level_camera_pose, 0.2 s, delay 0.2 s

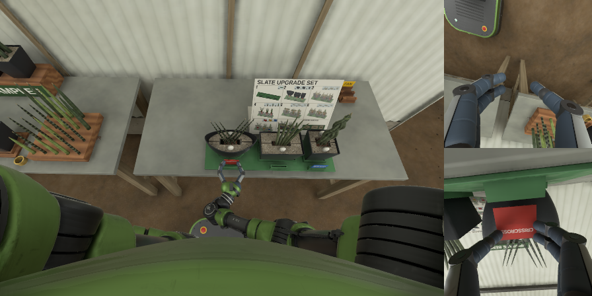R 43 854 321, 2 0 100, -100 0 2, 50, tips 0 -34 145, 12 33 147, -12 33 147. L -500 726 64, 0 99 15, -99 2 -15, 40, tips 0 29 146, 12 -28 146, -12 -28 147. Base. Camera 941, 0 90 43, 100 0 0
R511713330502500600400500502050t500500500i500500500m500500500 L375682266500599515401502485040t500500500i500500500m500500500 B500500500

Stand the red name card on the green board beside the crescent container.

R511715331502500600400500502035t500505499i500496499m500495500 L375681266t500499500i500499500m500499500
